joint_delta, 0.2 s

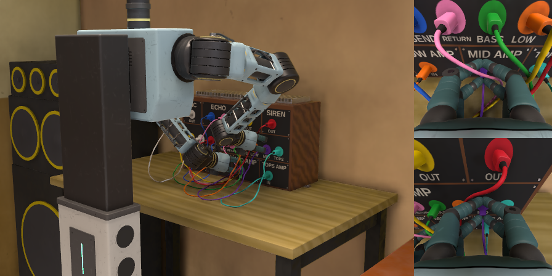R joints 84 7 -129 91 5 -77 -142, 574 -18 156, 95 0 -32, 0 -100 0, 0, tips 19 -6 130, 19 4 132, -19 8 130, -19 -9 130. L joints 68 18 -128 82 -14 -69 -138, 574 98 64, 95 0 -32, 0 -100 0, 0, tips 19 4 130, 19 -6 131, -19 -6 129, -19 8 129. Torso joints 782. Base. Camera -918 -1090 511, 74 65 -18, 66 -75 0

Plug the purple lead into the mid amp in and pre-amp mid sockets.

R499501496517489474507542t500474501i500526500m500525501r500476501 L494501497509484477507539t500524501i500476500m500474502r500524502 B501500500
